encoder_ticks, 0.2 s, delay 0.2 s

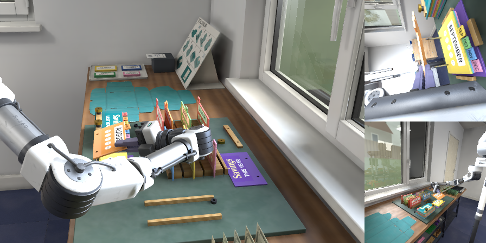R joints 51 62 -96 92 136 -103 -17, 563 113 133, -82 51 -25, 29 0 -96, 3. Torso joints 671. Base. Camera 540 -859 627, 17 90 -40, 98 -18 2
2630,2757,957,3097,3598,875,1860,3,671,0,0,2048

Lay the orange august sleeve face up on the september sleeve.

2624,2744,948,3074,3599,866,1856,0,671,0,0,2048
